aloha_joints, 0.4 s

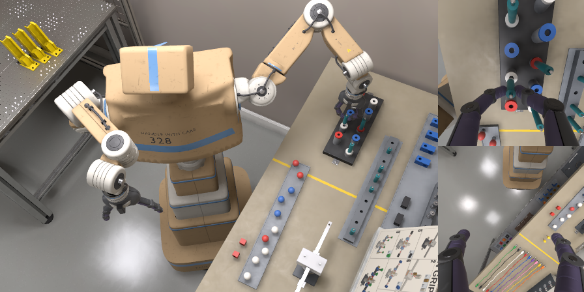R joints 157 -10 -146 67 -64 84 61, 387 -131 1257, 0 0 -100, 0 100 0, 126, tips 0 -74 146, 0 74 147. L joints 54 140 -83 118 -61 16 -51, 8 610 967, 0 0 -100, 56 83 0, 8, tips 0 12 146, 0 -13 146. Torso joints 517. Base. Camera 851 145 2365, -50 -1 -87, 12 99 -8
[0.945, 2.447, -1.450, 2.056, -1.062, 0.275, -0.886, 0.07, 0.000, 0.012, 0.146, 0.000, -0.013, 0.146, 2.740, -0.183, -2.553, 1.166, -1.125, 1.475, 1.056, 1.00, 0.000, -0.074, 0.146, 0.000, 0.074, 0.147, 0.517, 0.000, 0.000, 0.000]

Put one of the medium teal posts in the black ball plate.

[0.944, 2.440, -1.450, 2.050, -1.061, 0.274, -0.886, 0.00, 0.000, -0.007, 0.136, 0.000, 0.017, 0.130, 2.740, -0.184, -2.553, 1.166, -1.124, 1.475, 1.057, 1.00, 0.000, -0.074, 0.146, 0.000, 0.074, 0.147, 0.517, 0.000, 0.000, 0.000]
